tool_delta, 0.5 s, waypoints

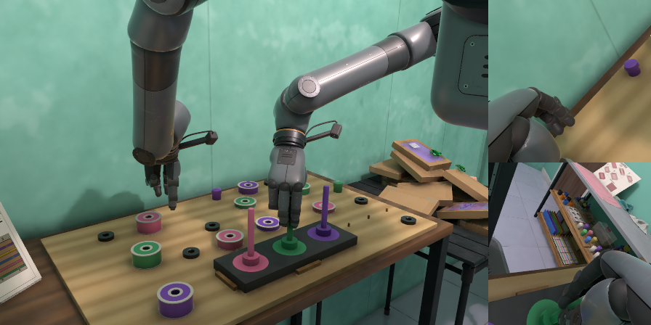R 91 352 748, 0 100 1, -23 1 -97, 0, tips 16 40 123, 24 57 125, 6 56 124, -13 40 60. L -172 365 889, -1 100 0, 41 1 -91, 67, tips 17 -5 124, 27 -88 125, 6 -88 125, -13 -40 66. Camera 447, 0 31 95, 100 0 0

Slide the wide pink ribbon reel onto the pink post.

R499503499500500593501t505531484i499484493m500486492r500501497 L500501500500500500501t500500500i500499500m500500500r500499499
